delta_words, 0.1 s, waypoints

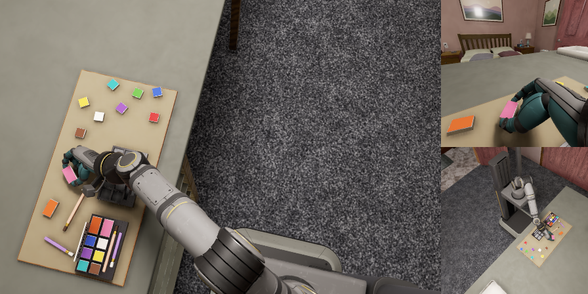R -340 1008 193, -60 71 -36, -51 0 86, 22, tips 13 15 104, 13 62 105, 5 37 58. Base. Camera 1048, 1 97 25, 100 -1 0

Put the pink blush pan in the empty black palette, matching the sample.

R right 21 up 7 away 6 tipaway 2 cw 7 tipright 3 close 14t500507499i501493499m500500498 B500500500
